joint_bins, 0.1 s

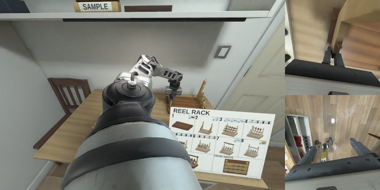R joints 102 71 -95 114 -84 94 -137, 387 -315 263, 0 0 -100, 0 -100 0, 110. L joints 78 75 -108 57 104 -63 54, 378 616 70, 0 1 -100, 96 -27 0, 11. Torso joints 475. Base. Head 80 37. Camera 55 85 562, 14 79 -60, 98 -17 0

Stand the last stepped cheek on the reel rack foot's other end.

128 128 128 128 128 128 128 255 128 128 128 128 128 128 128 70 128 128 128 128 128 128
